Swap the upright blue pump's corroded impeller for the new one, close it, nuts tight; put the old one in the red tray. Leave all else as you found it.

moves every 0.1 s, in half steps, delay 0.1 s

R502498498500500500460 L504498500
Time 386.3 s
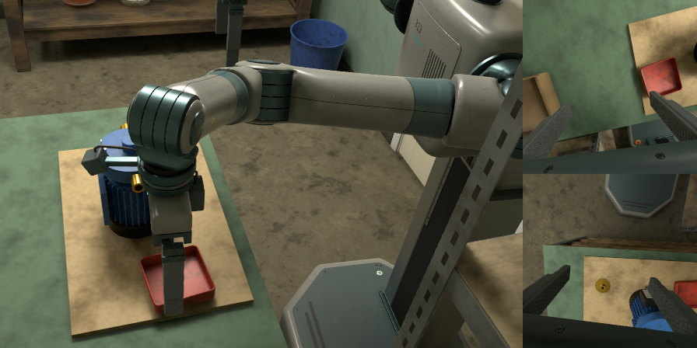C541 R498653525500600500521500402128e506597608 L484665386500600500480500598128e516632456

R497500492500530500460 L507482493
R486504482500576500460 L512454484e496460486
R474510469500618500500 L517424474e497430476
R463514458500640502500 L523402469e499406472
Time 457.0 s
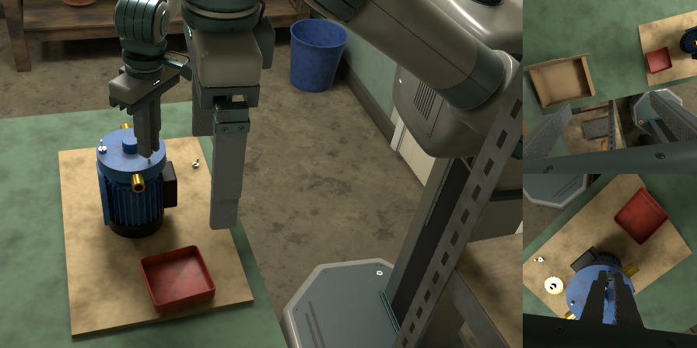C541 R466674462500600500448500415013e495605542 L499598364500600500480500598128e533569432

R593472501500538500500
R621488502500542500500
R633520503500544500500
R627554503500544498500
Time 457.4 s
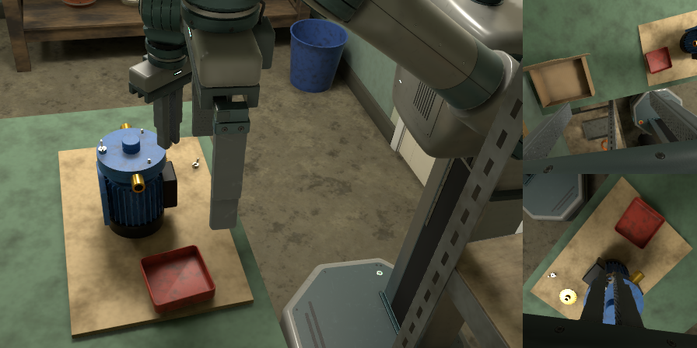C541 R478668462499600500434500425013e496598545 L499598364500600500480500598128e533569432

R605592502500544498500
R579620501500544498500
R555640502500544498500e486564485
R538646502500544498500e486574483
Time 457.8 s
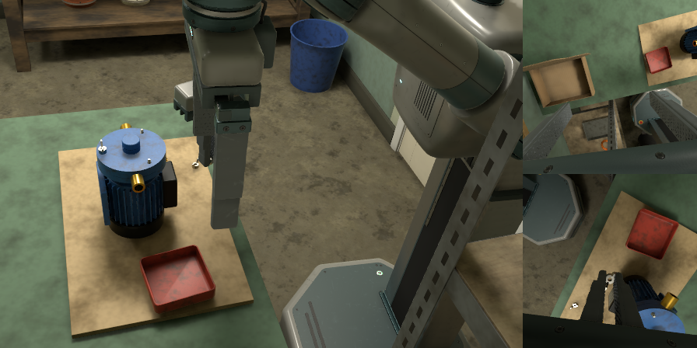C541 R494678462499600500419500441013e495600546 L499598364500600500480500598128e533569432

R527650503498544500500e488578481
R516648502498544500500
R510640503498542502500
R506628501498538500500
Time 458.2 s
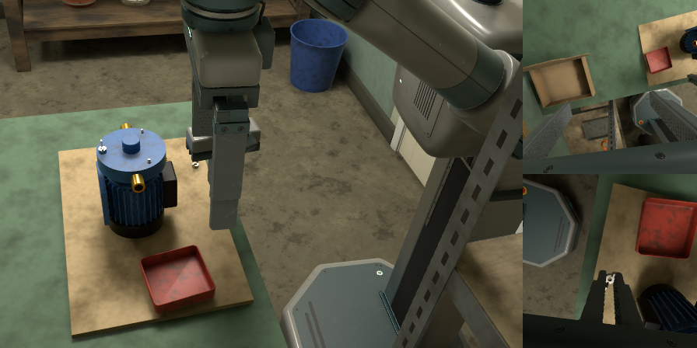C541 R500705462500600500406500466013e493612542 L499598364500600500480500598128e533569432

R504608502500526500500
R502588504500514500500
R500562502
R502542504
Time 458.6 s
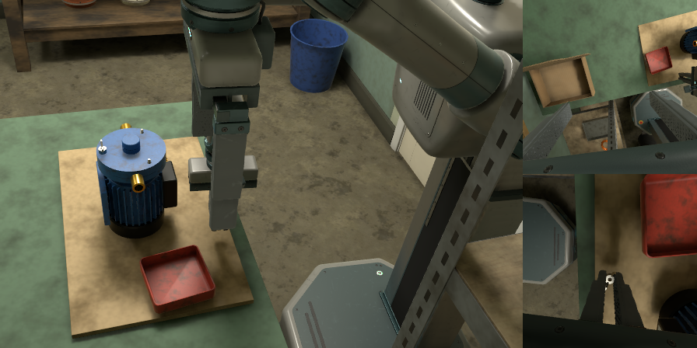C541 R501724462501600500401501483013e493624540 L499598364500600500480500598128e533569432

R502522502
R502508502498500502527
hold
R500498502500500500500
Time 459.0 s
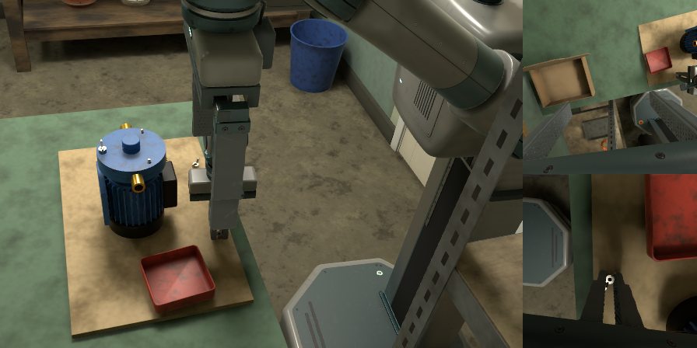C541 R501730462500600500401500484013e493628539 L499598364500600500480500598128e533569432

hold
hold
hold
R502482502
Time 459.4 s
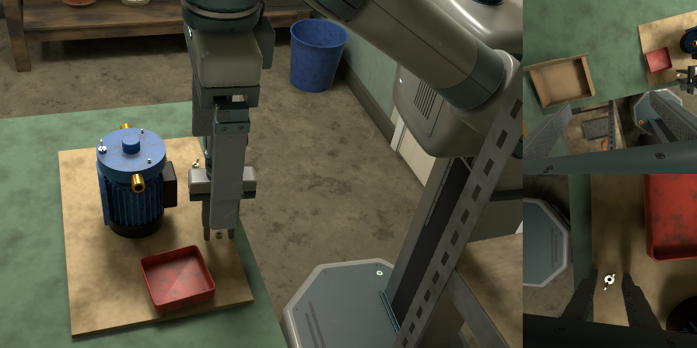C541 R501730462500600500401500484040e493628539 L499598364500600500480500598128e533569432

R502462502
R502432502500502502500
R502410502500510500500e501440508
R498382502500542500500
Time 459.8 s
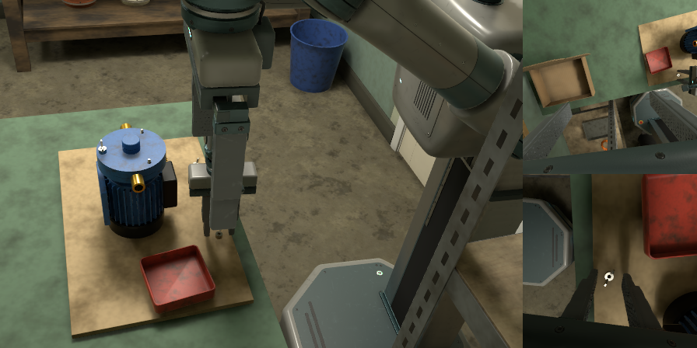C541 R501725462500600500401500484040e493625540 L499598364500600500480500598128e533569432

R494360503500576500500
R488346503500602500500
R480340504500614500500
R464342506500618500500
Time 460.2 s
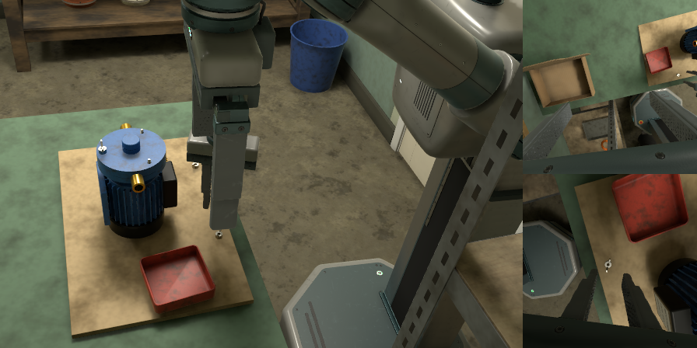C541 R500708462500600500400500509040e493611542 L499598364500600500480500598128e533569432

R449346508500620500500e522404518
R423362511500620500500e524416513
R401380513500620500500
R377414514500618500500
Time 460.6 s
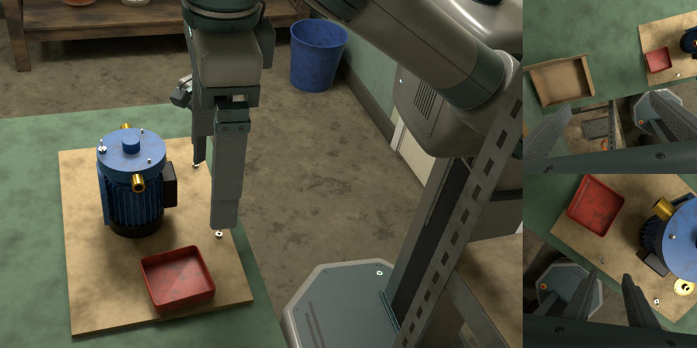C541 R492680463500600500433500575040e497594546 L499598364500600500480500598128e533569432

R359444518500618500500
R347472520500618500500
R343488520500618502500
R353498519500618502500
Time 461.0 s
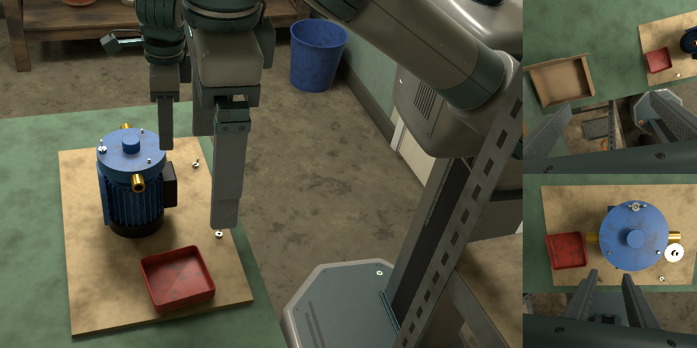C541 R474669464501600500486500599040e499590544 L499598364500600500480500598128e533569432

R369504515500614504500
R401516513500594504500
R433526510500568504500
R465524508500538502500
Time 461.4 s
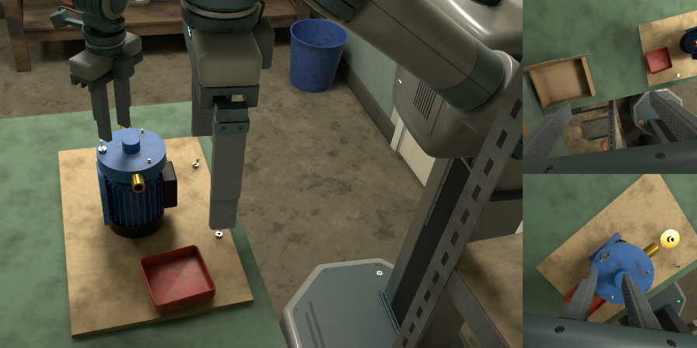C541 R448669467501600500555500583040e498596536 L499598364500600500480500598128e533569432

R485516506
hold
hold
hold
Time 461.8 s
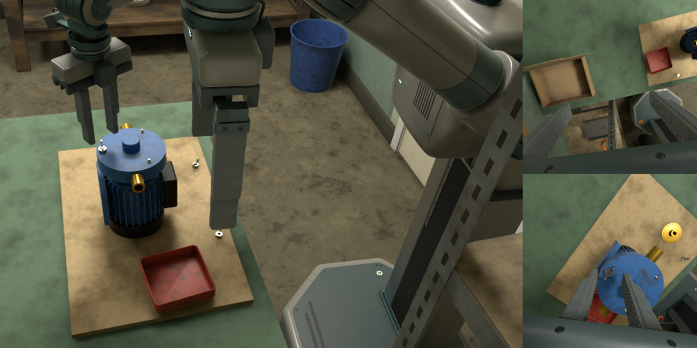C541 R443672467501600500568500573040e498599533 L499598364500600500480500598128e533569432

R504518500
R504536500
R504550500
R502548500
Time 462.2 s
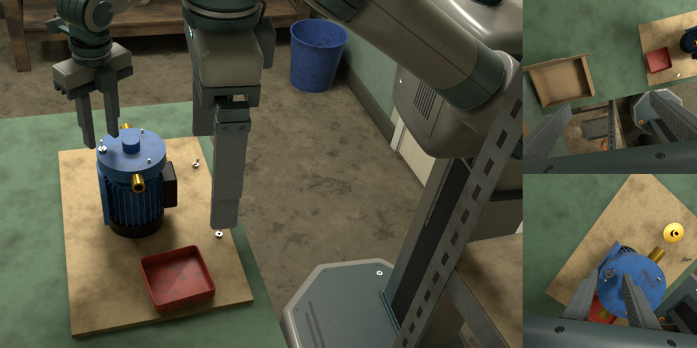C541 R443675467500600500568500573040e498600533 L499598364500600500480500598128e533569432

R502532502
R502516502500500502460
hold
hold
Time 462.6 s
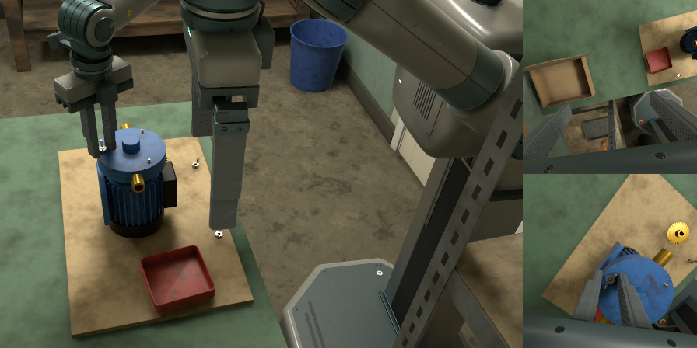C541 R443681467500600500568500573014e497603533 L499598364500600500480500598128e533569432

hold
R502498504500492500500
R502498504500454500500
R502498504500410500500
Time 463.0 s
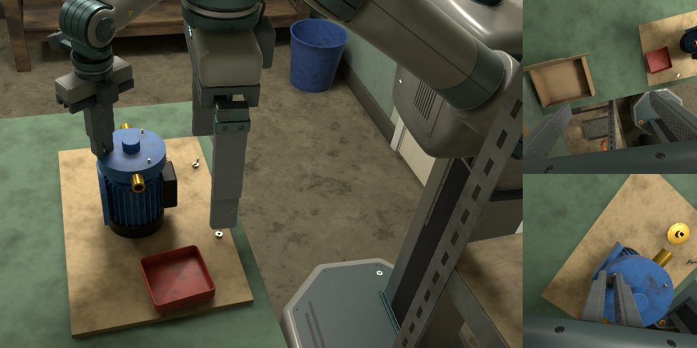C541 R443681467500600500568500574013e497604533 L499598364500600500480500598128e533569432

R502498504500376500500
R502498502500360500500
R502498502500354500500
R502498502500352500500e499514494
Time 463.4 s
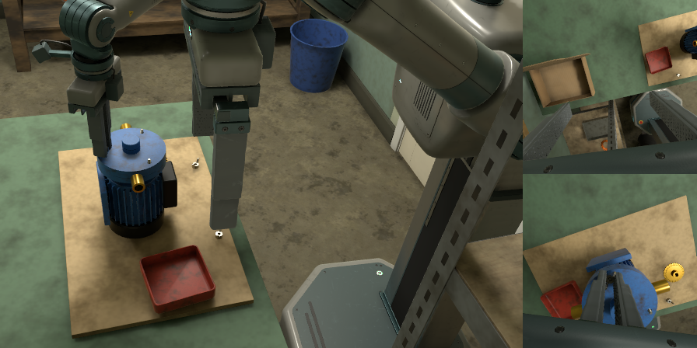C541 R443681467500600500506500600013e496605534 L499598364500600500480500598128e533569432

R502498502500354500500
R502498502500354500500
R502498502500354500500
R502498502500352500500
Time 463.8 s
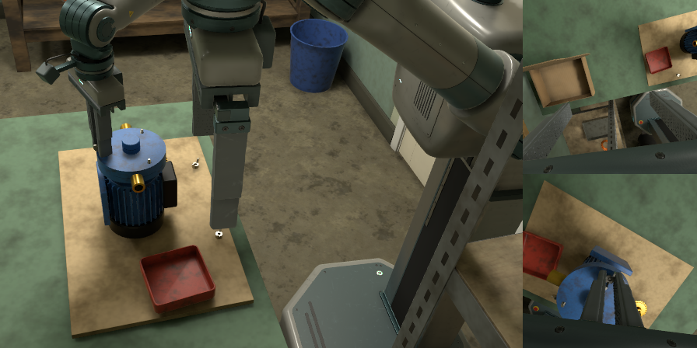C541 R443681467500600500439500579013e496607535 L499598364500600500480500598128e533569432

R502498502500352500500
R502498502500352500500
R502498502500354500500
R504498502500354500500
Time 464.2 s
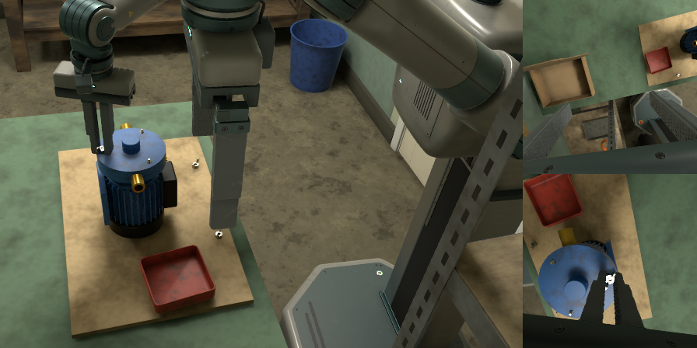C541 R443681467500600500400500498013e495609535 L499598364500600500480500598128e533569432

R504498502500354500500
R504498502500352500500
R504498502500352500500
R504498502500352500500
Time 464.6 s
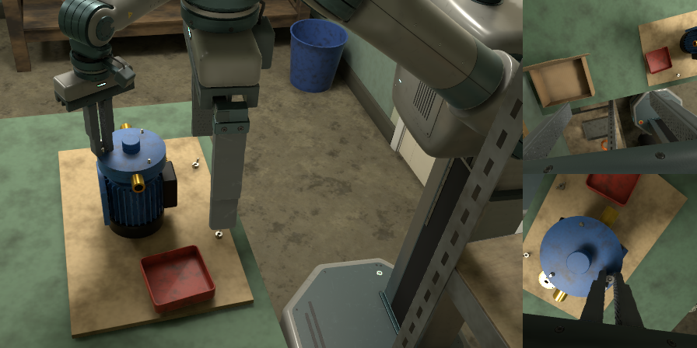C541 R443681467500600500433500425013e495611536 L499598364500600500480500598128e533569432

R504498502500352500500
R504498502500354500500
R504498502500354500500
R504498502500360500500
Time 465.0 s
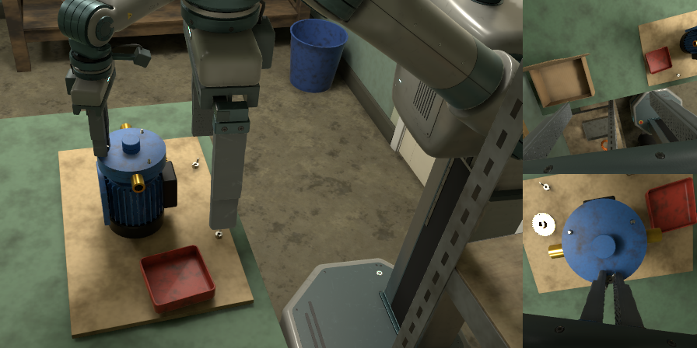C541 R443681467500600500510500400013e495613536 L499598364500600500480500598128e533569432

R504498502500398500500
R504498502500442500527
hold
hold
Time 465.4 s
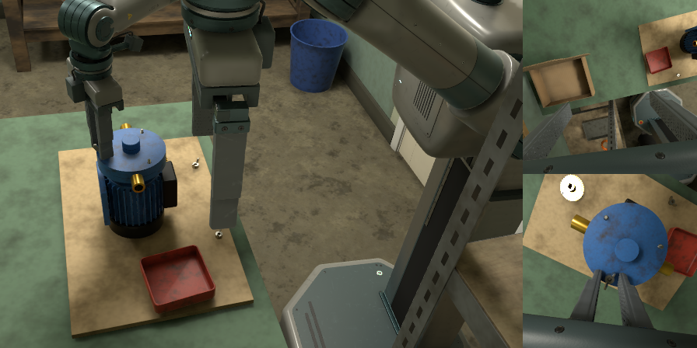C541 R443681467500600500560500420040e494614535 L499598364500600500480500598128e533569432

R502498504
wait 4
R502498504
hold
hold
R502498504500546502500e503494494
R502498504500594502500
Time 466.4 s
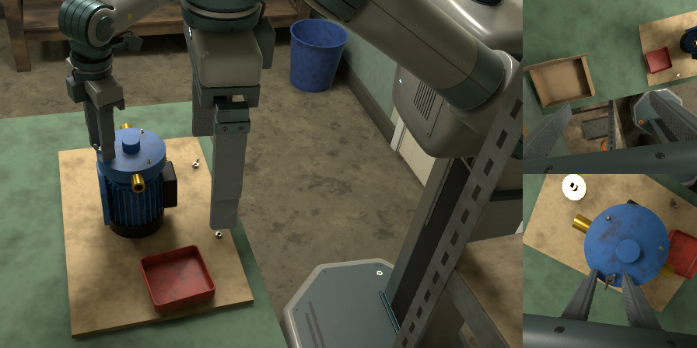C541 R443681467500600500561500420040e494614536 L499598364500600500480500598128e533569432

R502496504500632500500
R504496502498644500500
R504498502498648500500
R504498502500648500500
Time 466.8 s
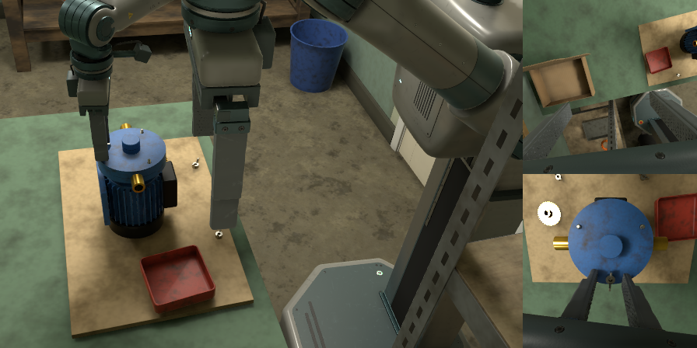C541 R443681467500600500505500400040e495612536 L499598364500600500480500598128e533569432

R502498504500650500500
R502498504500650500500
R502498504500650500500
R502498502498648500500
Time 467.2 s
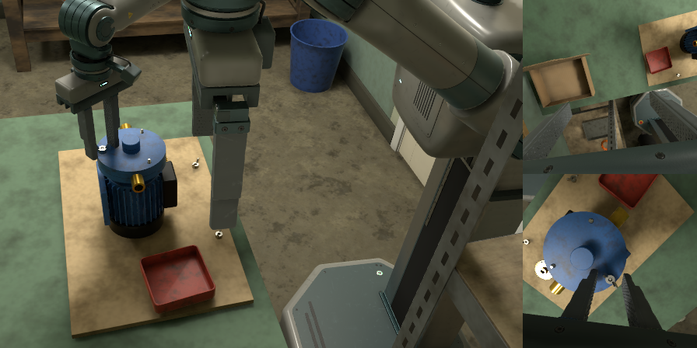C541 R443681467500600500429500429040e495611535 L499598364500600500480500598128e533569432

R502498502498648500500e503492490
R502498502500648502500
R502496504500650500500
R504498502500650500500
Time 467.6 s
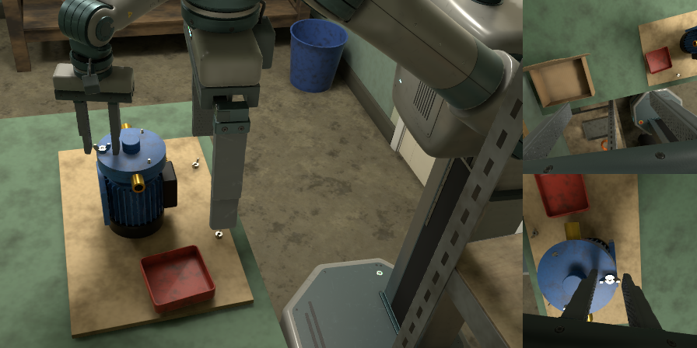C541 R443681467500600500400500505040e495609535 L499598364500600500480500598128e533569432

R502498502500650500500
R502498504500648500500
R502496504500648500500
R502496504500650502500
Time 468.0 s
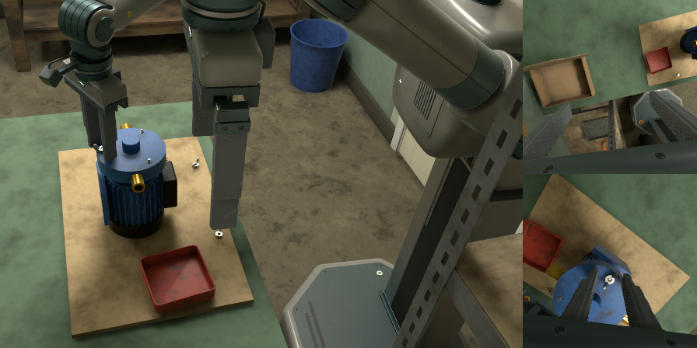C541 R443681467500600500437500578040e496608534 L499598364500600500480500598128e533569432

R504498504500650502500
R504498502500650500500e509488487
R502498502500648500500
R502498502500648500500
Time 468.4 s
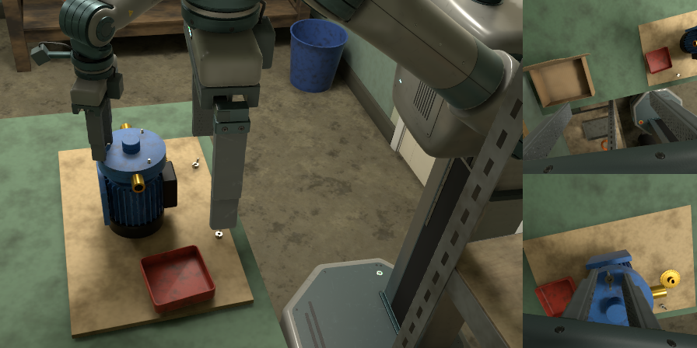C541 R443681467500600500516500599040e496605534 L499598364500600500480500598128e533569432

R502498502500648500500
R504498502500650500500
R502498504500650500500
R502496504500650500500
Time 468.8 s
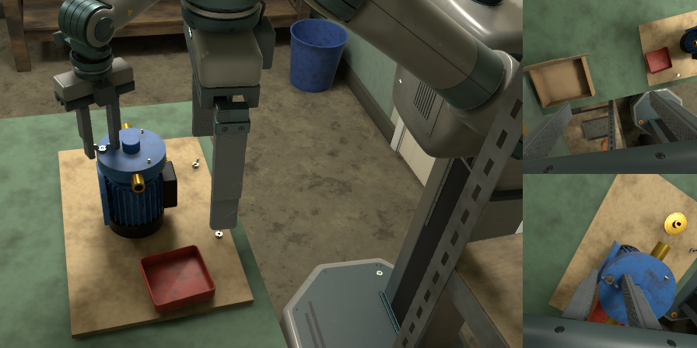C541 R443681467500600500584500555040e497602533 L499598364500600500480500598128e533569432

R502498504500648500500
R502498504500642500500
R504498504500602500500
R502496502500558500460
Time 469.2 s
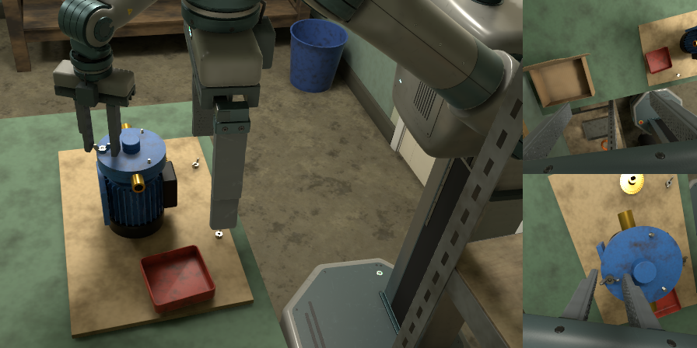C541 R443681467500600500599500485040e498600532 L499598364500600500480500598128e533569432

hold
R502498502
hold
hold
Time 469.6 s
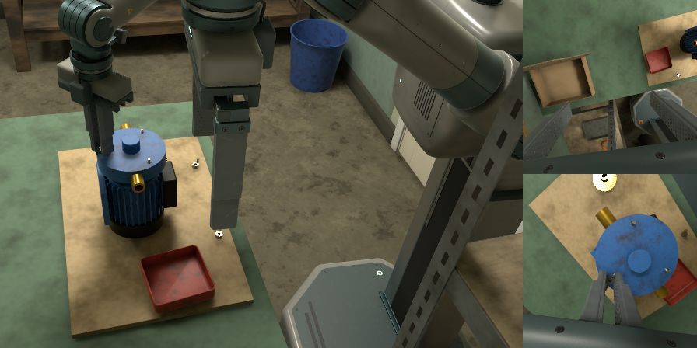C541 R443681467500600500587500451013e499599531 L499598364500600500480500598128e533569432

hold
R502498504500454500500
R502498504500406500500
R502498504500368500500
R502498504500356500500
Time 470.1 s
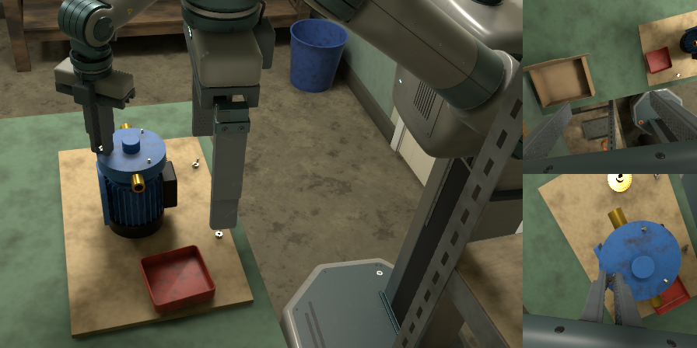C541 R443681467500600500598500479013e498600531 L499598364500600500480500598128e533569432

R502498504500352500500
R504498502498352500500
R504498502498350500500
R504498502500350500500
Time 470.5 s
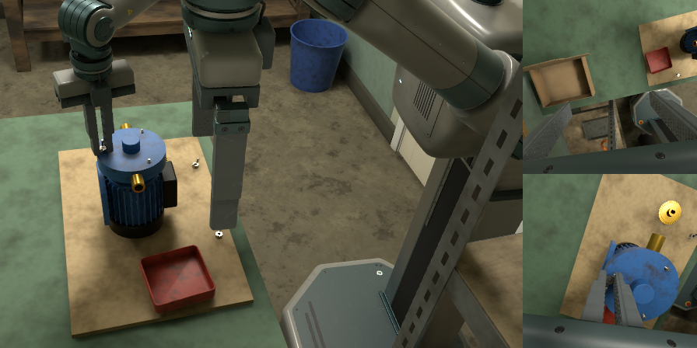C541 R443681467500600500582500557013e497603533 L499598364500600500480500598128e533569432

R504498504500350500500e498516496
R504498504500352500500
R504498504500352500500
R504498504500352500500
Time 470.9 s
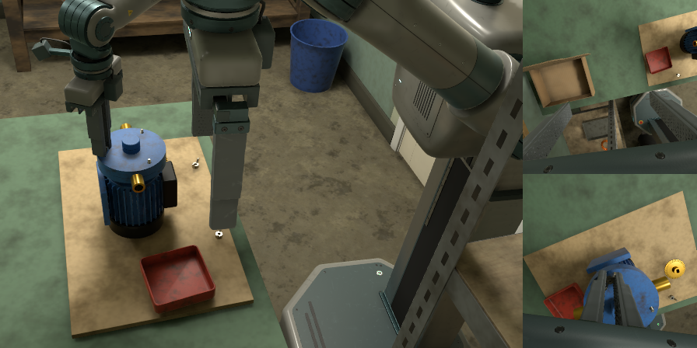C541 R443681467500600500522500597013e497605534 L499598364500600500480500598128e533569432

R504498504500350500500
R504498504500350500500
R504498504500350500500
R504498504500350500500
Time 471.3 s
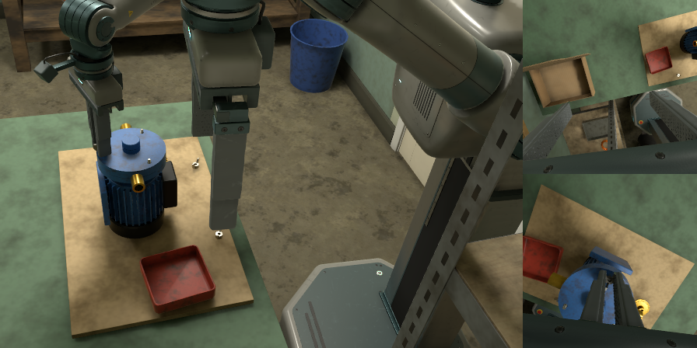C541 R443681467499600500434500576013e496607535 L499598364500600500480500598128e533569432

R505498506500350500500
R505498506500350500500
R505498506502352500500
R505498506502352500500
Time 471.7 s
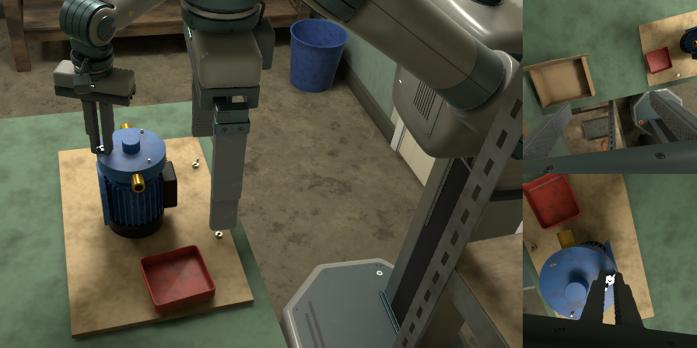C541 R443681467499600500400499501013e495609536 L499598364500600500480500598128e533569432

R503498506502350500500
R503498506502350500500
R503498506502350500500
R502498504502352500500e505506487
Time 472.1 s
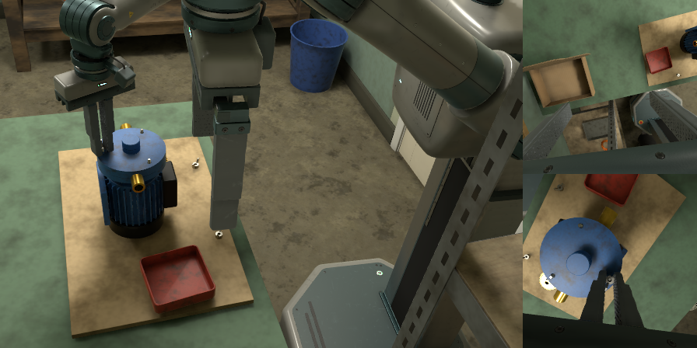C541 R443681467500600500432500427013e495611536 L499598364500600500480500598128e533569432

R502498504500350500500
R502498504500350500500
R502498504500350500500
R502498504500358500500
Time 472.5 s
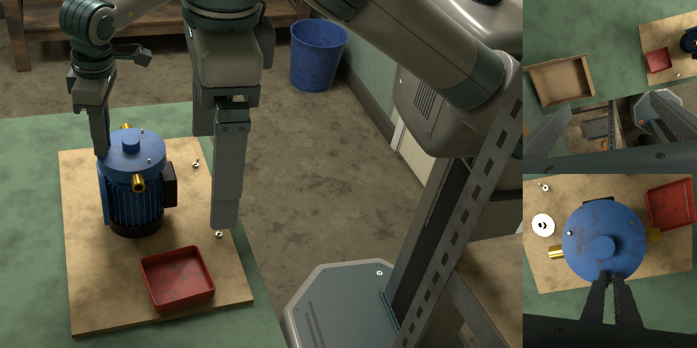C541 R443680467500600500509500400013e495612536 L499598364500600500480500598128e533569432

R502498504500398500500
R502498504500442500527
hold
hold
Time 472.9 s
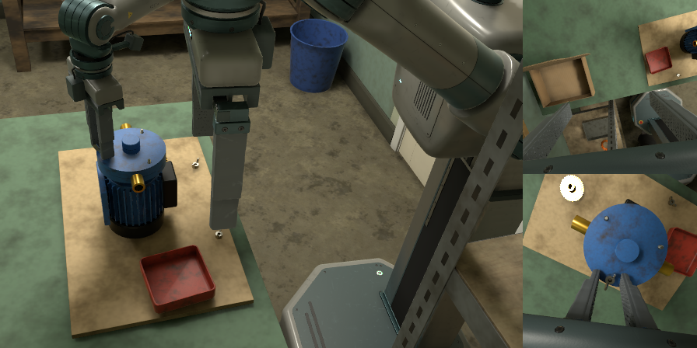C541 R443681467500600500560500420040e494613536 L499598364500600500480500598128e533569432

hold
hold
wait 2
R502496502500548502500
R502498502500594502500
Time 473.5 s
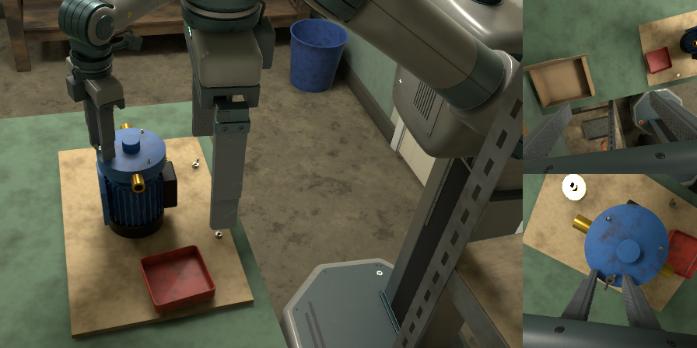C541 R443681467500600500561500421040e494613536 L499598364500600500480500598128e533569432

R502498502500632500500
R504498504500644500500
R504498504500648500500
R504498504500648500500
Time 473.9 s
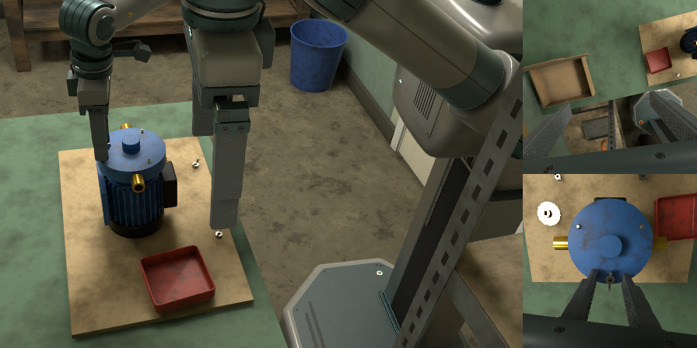C541 R443680467500600500505500400040e495612536 L499598364500600500480500598128e533569432

R502498502500650500500
R502498502498650500500
R502498502498650500500e503492490
R502498504500650500500
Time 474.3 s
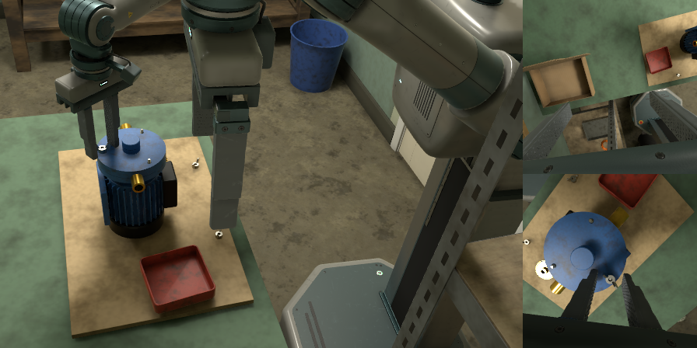C541 R443680467500600500429500429040e495611535 L499598364500600500480500598128e533569432

R502496504500650500500
R502496502500650500500
R502498502500648502500
R504498504500648500500
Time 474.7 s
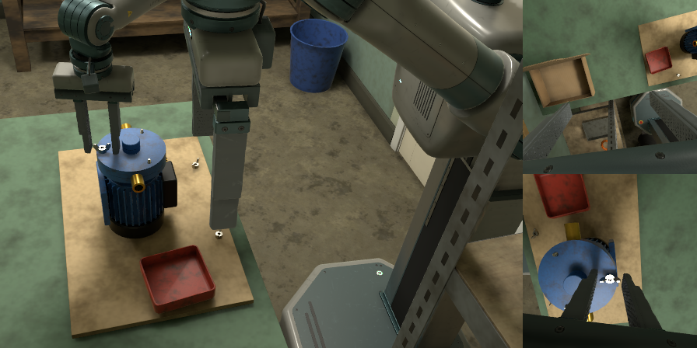C541 R443680467500600500400500506040e495609535 L499598364500600500480500598128e533569432

R504498504500648500500
R502498504500650500500
R502498502500650502500
R502498502500650502500
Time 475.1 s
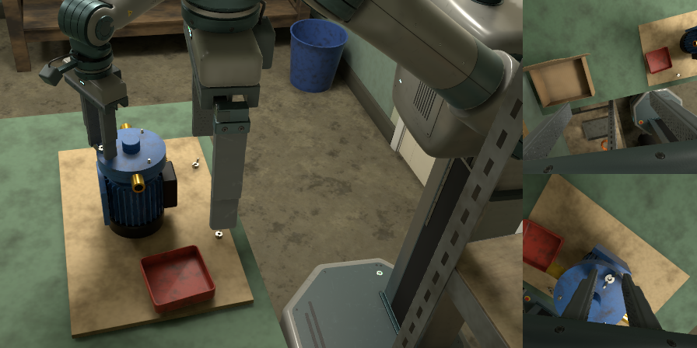C541 R443681467500600500437500578040e496608535 L499598364500600500480500598128e533569432

R502498502500650502500e507490487
R504498504498650500500
R502498504498650500500
R502496504500650500500
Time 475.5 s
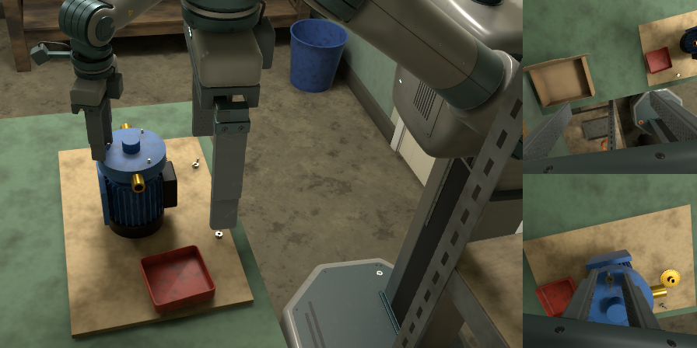C541 R443681467500600500506500600040e496605534 L499598364500600500480500598128e533569432

R502496504500648500500
R502498502500648500500
R504498502500648500500
R504498502500650500500
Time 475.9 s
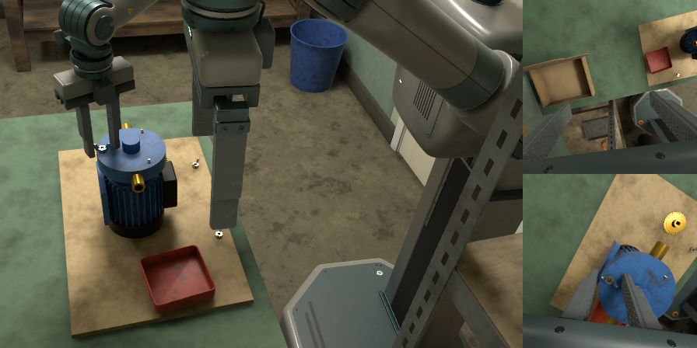C541 R443680467500600500584500554040e497603533 L499598364500600500480500598128e533569432

R504496502500650500500e510488479
R502498502500642500500
R502498504500602500500
R502498504500558500460
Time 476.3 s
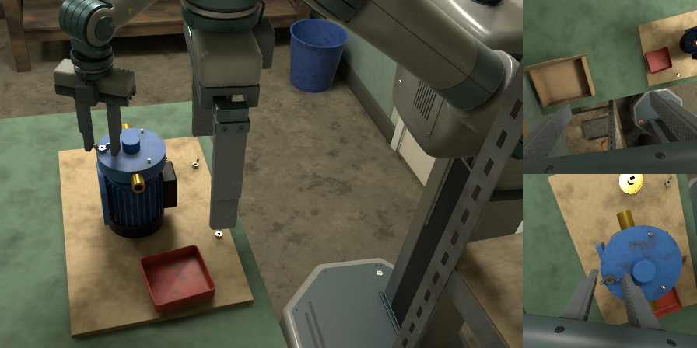C541 R443680467500600500596500474040e498600532 L499598364500600500480500598128e533569432

hold
hold
hold
hold
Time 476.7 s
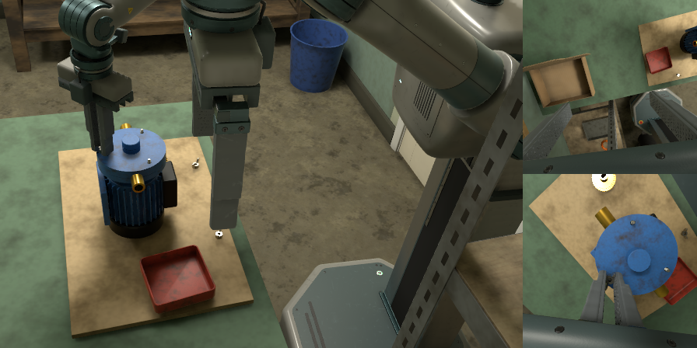C541 R443680467500600500587500450013e499599531 L499598364500600500480500598128e533569432

hold
R502498504500454500500e499510492
R502498504500406500500
R502498504500368500500
R502498504500356500500
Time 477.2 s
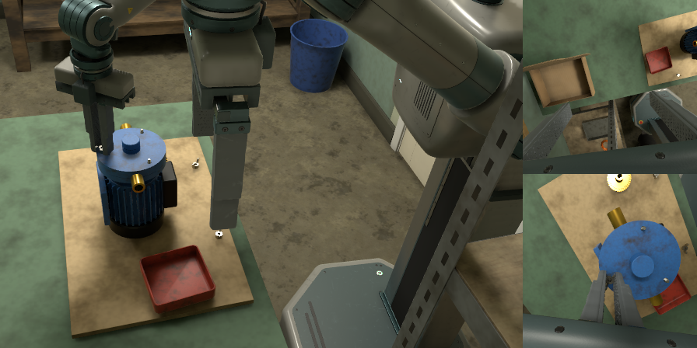C541 R443680467500600500597500477013e499599531 L499598364500600500480500598128e533569432

R502498504500352500500
R504498504500350500500
R504498504500350500500
R504498504500350500500
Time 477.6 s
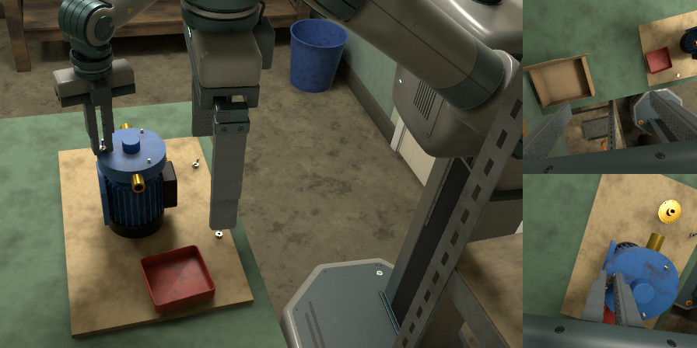C541 R443680467500600500582500557013e498601533 L499598364500600500480500598128e533569432

R504498504500350500500
R504498504500350500500
R504498504500350500500
R504498504500352500500
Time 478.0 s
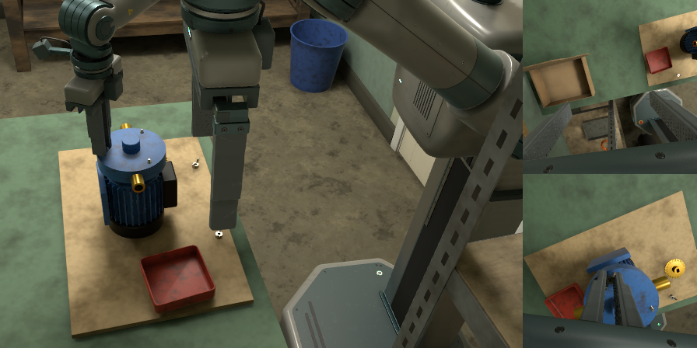C541 R443680467500600500523500597013e497604534 L499598364500600500480500598128e533569432

R504498504500352500500
R504498504500350500500
R504498504500350500500
R504498504500350500500e499514490
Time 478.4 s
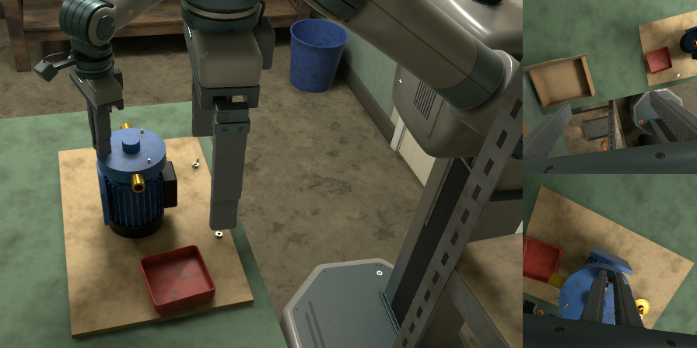C541 R443680467499600500435500576013e496607535 L499598364500600500480500598128e533569433

R504498504500350500500
R504498504502350500500
R505498506502350500500
R505498506502350500500
